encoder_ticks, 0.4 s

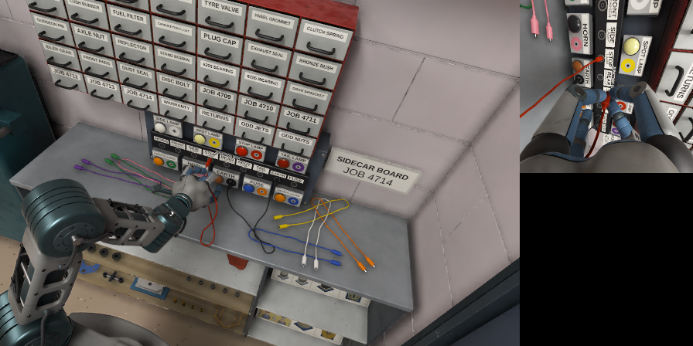R joints -88 119 20 126 -34 -31 11, 598 40 902, 96 -1 -30, 22 -65 73, 6, tips 0 -13 157, 20 0 157, 0 13 157, -54 0 166. Torso joints 439. Base. Camera -58 -232 1644, 70 12 -70, 30 -94 14
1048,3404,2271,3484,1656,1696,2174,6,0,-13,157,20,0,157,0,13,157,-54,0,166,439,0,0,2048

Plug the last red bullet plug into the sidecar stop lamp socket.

1076,3429,2413,3339,1632,1576,1978,0,0,15,138,20,0,158,0,-29,120,-53,0,166,439,0,0,2048
